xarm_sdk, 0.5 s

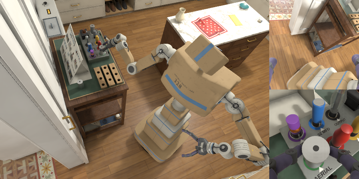R 187 -798 1018, 39 -61 -69, -83 -55 1, 37, tips 0 -25 145, 0 29 146. L 354 221 1148, 26 -69 -67, -61 -66 44, 126, tips 0 75 146, 0 -74 147. Base. Camera 843 177 2224, -41 -33 -85, -73 68 8
right.set_servo_cartesian([186.7, -797.7, 1018.2, 179.0, -46.4, -55.6])
right.set_gripper_position(250)
right.move_thumb(0.0, -24.7, 145.0)
right.move_index(0.0, 29.0, 145.9)
left.set_servo_cartesian([354.4, 220.8, 1148.1, 146.7, -36.2, -21.6])
left.set_gripper_position(850)
left.move_thumb(0.0, 74.6, 146.0)
left.move_index(0.0, -74.1, 146.5)
base.move(0.0, 0.0, 0.0)

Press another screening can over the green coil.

right.set_servo_cartesian([186.5, -798.2, 1018.1, 178.9, -46.5, -55.4])
right.set_gripper_position(286)
right.move_thumb(0.0, -28.5, 145.2)
right.move_index(0.0, 32.3, 146.0)
left.set_servo_cartesian([354.5, 221.1, 1147.9, 146.7, -36.2, -21.6])
base.move(0.1, 0.1, 0.0)
